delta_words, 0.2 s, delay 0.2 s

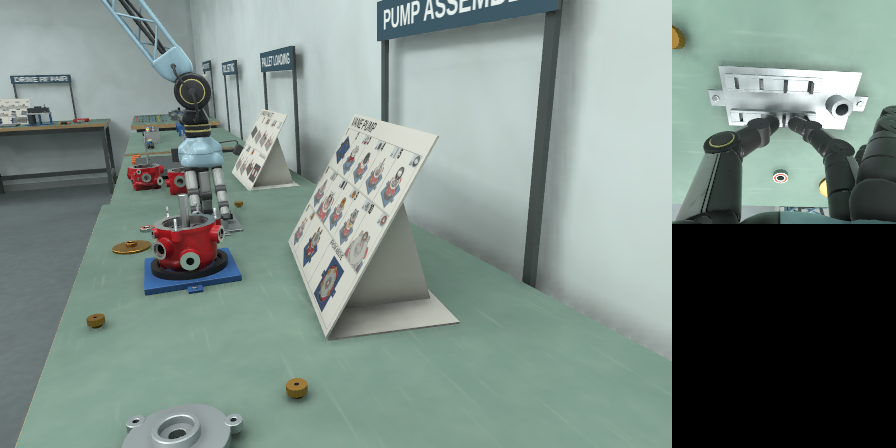R -323 300 1173, 1 100 0, 34 0 -94, 11, tips 0 -18 176, 30 123 158, 0 16 178, -30 119 162. Base. Camera 338, -1 28 96, 100 2 0

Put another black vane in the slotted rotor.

R right 0 tipaway 0 close 11t500506500i500500500m500494500r500505495 B500500500
